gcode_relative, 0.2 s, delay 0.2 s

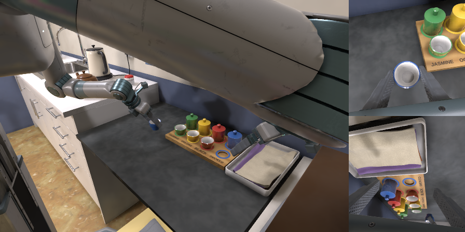R 650 -180 913, 0 60 -80, -100 0 0, 128. L 453 249 854, 54 18 -82, 31 -95 0, 58. Base. Camera 187 -599 1331, 36 82 -45, 91 -42 -4

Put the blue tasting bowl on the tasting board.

T2 G91 G1 X11.4 Y-35.7 Z-0.3 A-0.3 B0.4 C-1.3 S55.5
